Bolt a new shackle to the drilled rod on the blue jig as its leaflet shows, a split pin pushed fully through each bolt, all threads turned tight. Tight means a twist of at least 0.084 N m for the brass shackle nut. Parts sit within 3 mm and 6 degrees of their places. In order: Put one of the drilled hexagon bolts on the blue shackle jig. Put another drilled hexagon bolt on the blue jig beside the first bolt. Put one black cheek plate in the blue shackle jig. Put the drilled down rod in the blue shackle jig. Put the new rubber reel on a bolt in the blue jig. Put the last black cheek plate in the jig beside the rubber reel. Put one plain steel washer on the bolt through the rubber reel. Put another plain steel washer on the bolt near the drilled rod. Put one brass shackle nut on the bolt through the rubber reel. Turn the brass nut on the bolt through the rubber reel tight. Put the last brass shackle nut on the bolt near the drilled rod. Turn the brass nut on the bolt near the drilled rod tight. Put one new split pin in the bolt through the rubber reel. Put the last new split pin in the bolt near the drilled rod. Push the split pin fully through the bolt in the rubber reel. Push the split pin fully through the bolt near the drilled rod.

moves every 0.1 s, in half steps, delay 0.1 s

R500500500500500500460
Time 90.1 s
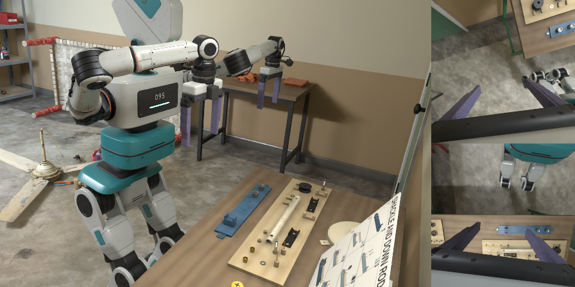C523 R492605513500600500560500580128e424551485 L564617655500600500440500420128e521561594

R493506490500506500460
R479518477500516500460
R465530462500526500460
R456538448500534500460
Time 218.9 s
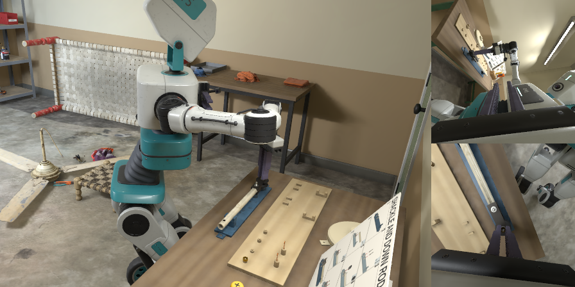C523 R552661564500600501453500588012e533585491 L500616636521500402499400500024e422656695

R500504500500590500500
R500504500500610500500e502494507
R500504500500614500500
R500504500500614500500
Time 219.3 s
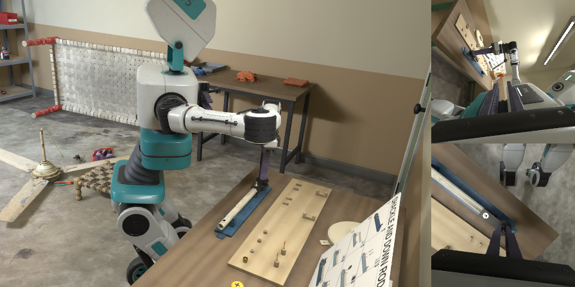C523 R552661564501600500518500598012e533584492 L500616636521500402499400500024e422656695

R500504500499616502500
R500504500499616502500e501494503
R500504500500614500500
R500504500500614500500
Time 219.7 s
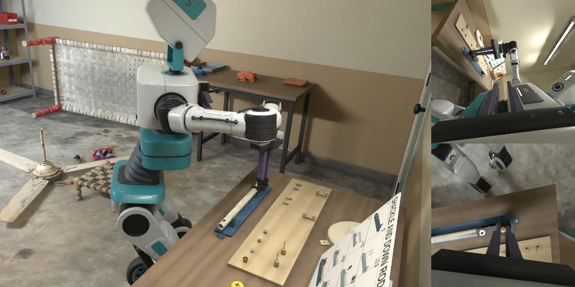C523 R552661564500600500587500549012e533584492 L500616636521500402499400499024e422656695

R500504500500614500500e499492502
R500504500500616500500
R500504500500616500500
R500504500500614500500
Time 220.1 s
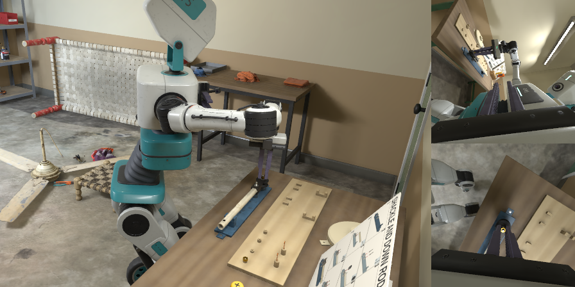C523 R552661564500600500594500465012e533582492 L500616636521500402499400500024e422656695

R500504500500614500500e499490502
R500504500500616500500
R500504500500616500500
R500504500500614500500
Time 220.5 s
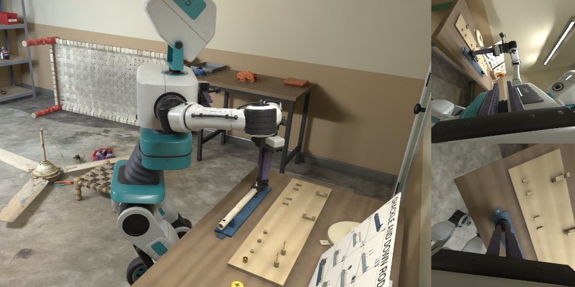C523 R552661564500600500534500406012e532581493 L500616636521500402499400499024e422656695

R500504500500614500500e499488504
R500504500500614500500
R500504500500614500500
R500504500500614500500
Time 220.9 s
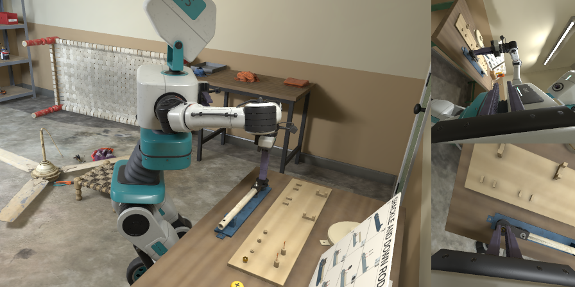C523 R552662564500600500450500413012e532579493 L500616636521500402499400500024e422656695

R500504500500614500500
R500504500500616500500e499492502
R500504500500608500500
R500504500500566500500
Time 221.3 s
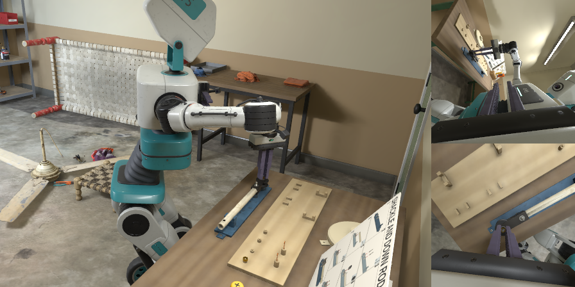C523 R552662564500600501402500482012e532578493 L500616636521500402499400499024e422656695

R500504500500522500500
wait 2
R500502500500500500510
R500500500500500500509
hold
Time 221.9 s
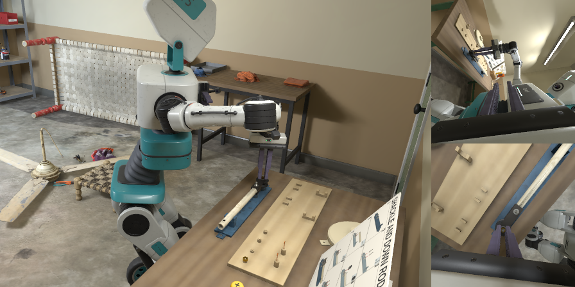C523 R552662564500600500400500502012e532578493 L500616636521500402499400500024e422656695

R500500500500490500500
R500500500500450500500e500500500
R500500500500408500500
R500500500500390500500
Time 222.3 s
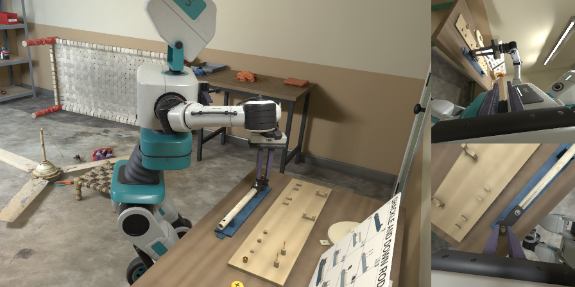C523 R552662564500600500403500476021e532578493 L500616636521500402499400500024e422656695

R500500500500386500500e502506501
R502500501500386500500
R500500500500386500500
R500502500500384500500e501506498
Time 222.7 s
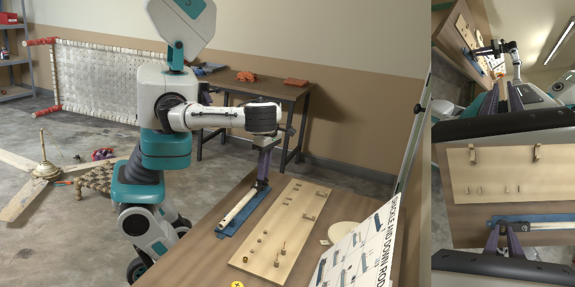C523 R552662564500600500455500411021e532580493 L500616636521500402499400499024e422656695

R500500500500384500500
R500498500500386500500
R500500500500386500500e501506498
R500502500502386501500
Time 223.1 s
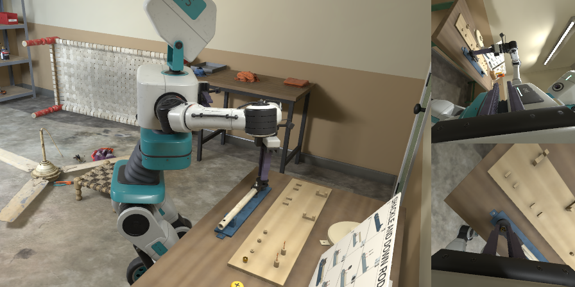C523 R552661564500600500540500408021e533581493 L500616636521500402499400500024e422656695

R500500500502386501500
R500500500500386500500e500500500
R500500500500384500500
R500500500500384500500
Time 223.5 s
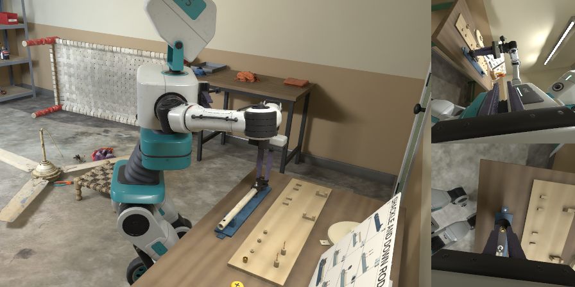C523 R552662564500600500596500472021e533582492 L500616636521500402499400499024e422656695

R500500500500386500500
R500500500500386500500e500502500
R500500500500386500500
R500500500500386500500
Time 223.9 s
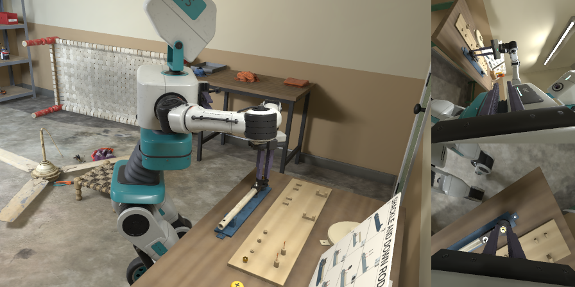C523 R552662564500600500583500555021e533584492 L500616636521500402499400499024e422656695

R500502500500386500500e499504496
R500500500500384500500
R500500500500384500500
R500500500500386500500
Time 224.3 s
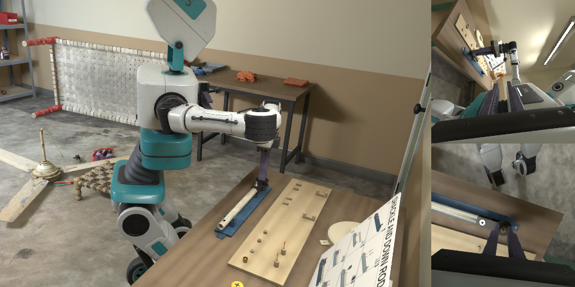C523 R552662564501600500511500599021e533585492 L500616636521500402499400499024e422656695

R500500500500394500479e500500500
R500500500500434500500
R500500500500476500500
hold
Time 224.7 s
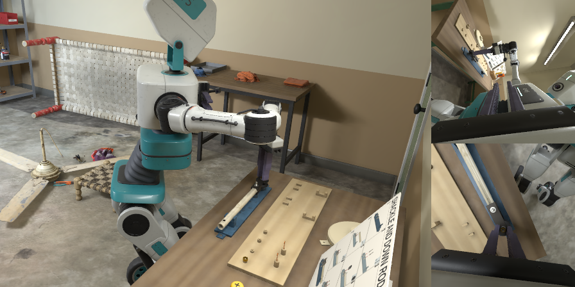C523 R552662564500600500451500587021e533586491 L500616636521500402499400499024e422656695

hold
hold
R500500500500510500500
R500502500500550500500
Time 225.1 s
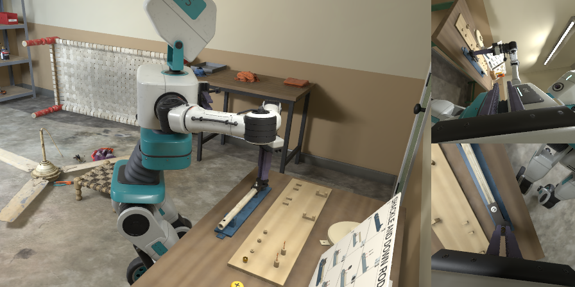C523 R552662564500600501451500587012e533586491 L500616636521500402499400500024e422656695

R500502500500592500500
R500504500500610500500e501492504
R500504500500614500500
R500504500500614500500
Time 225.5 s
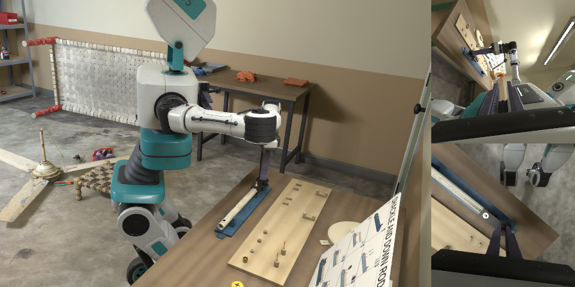C523 R552662564501600500517500599012e533585492 L500616636521500402499400500024e422656695

R500504500500614500500
R500504500499616502500e501494503
R500504500499616502500
R500504500500614500500
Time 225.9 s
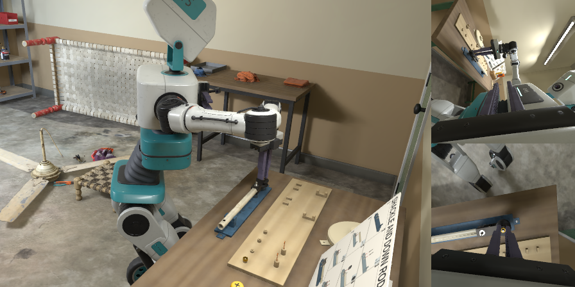C523 R552662564500600500587500550012e533584492 L500616636521500402499400499024e422656695

R500504500500614500500
R500504500500614500500e498490499
R500504500500614500500
R500504500500614500500
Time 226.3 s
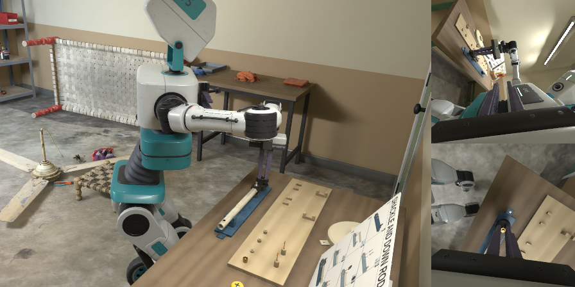C523 R552662564500600500594500466012e533582493 L500616636521500402499400500024e422656695

R500502500500616500500
R500502500500616500500e499492502
R500504500500614500500
R500504500500614500500
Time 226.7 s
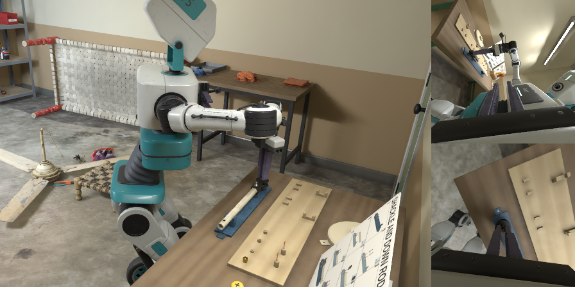C523 R552662564500600500534500406012e533581493 L500616636521500402499400499024e422656695

R500502500500616500500
R500504500500616500500e499488504
R500504500500614500500
R500502500500614500500
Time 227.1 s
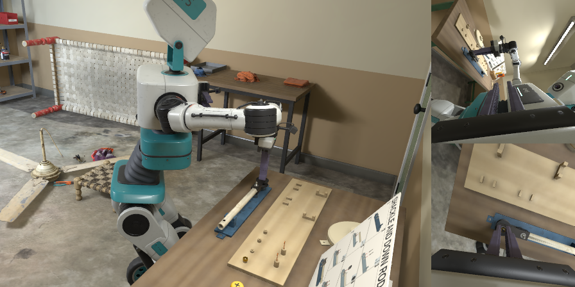C523 R552662564500600500450500414012e532579493 L500616636521500402499400500024e422656695

R500504500500614500500
R500504500500614500500
R500504500500608500500e499492502
R500502500499568502500
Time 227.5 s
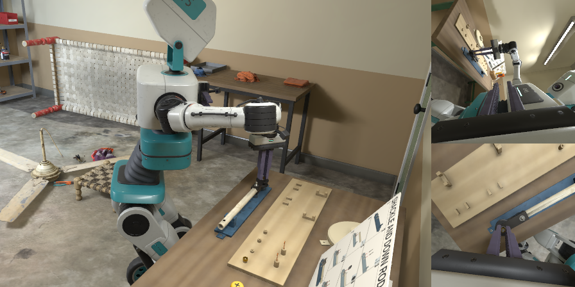C523 R552662564500600501402501482012e532578493 L500616636521500402499400500024e422656695

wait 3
R500502500500500500510
R500500500500500500509
hold
R500500500500492500500
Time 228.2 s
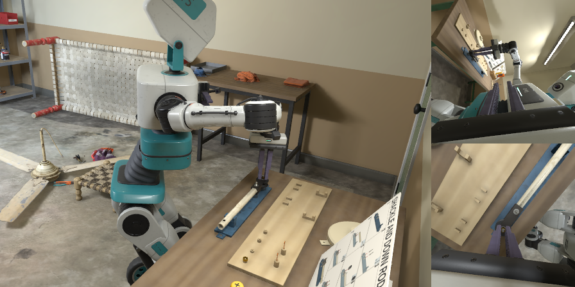C523 R552662564500600500400500502012e532578493 L500616636521500402499400499024e422656695

R500500500500452500500
R500500500500408500500
R500500500500388500500e499504496
R500500500502386501500
